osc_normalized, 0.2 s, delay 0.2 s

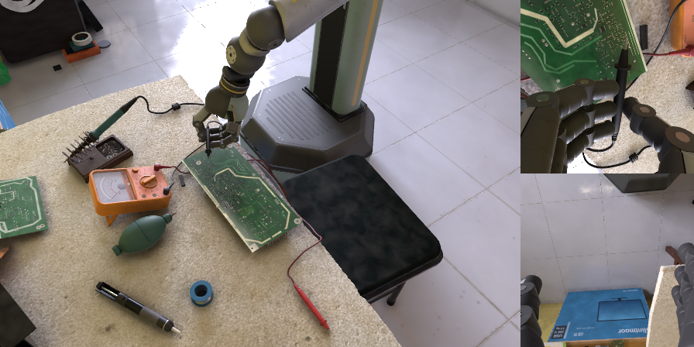R 351 -200 267, 0 0 -100, 0 100 0, 126, tips 0 -75 145, 23 74 147, 0 74 147, -23 74 147. L 578 339 82, 30 -17 -94, 82 -45 35, 4, tips 0 23 147, 23 0 138, 0 1 140, -23 2 139. Camera 854 975 752, -35 -55 -76, -84 54 0

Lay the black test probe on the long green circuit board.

[0.000, 0.000, 0.000, 0.000, 0.000, 0.000, -1.00, 0.000, 0.000, 0.000, 0.000, 0.000, 0.000, 0.000, 0.000, 0.000, 0.000, 0.000, 0.000, 0.012, 0.088, -0.121, -0.009, -0.007, -0.042, 1.00, 0.000, 0.000, 0.000, 0.000, 0.000, 0.000, 0.000, 0.000, 0.000, 0.000, 0.000, 0.000]
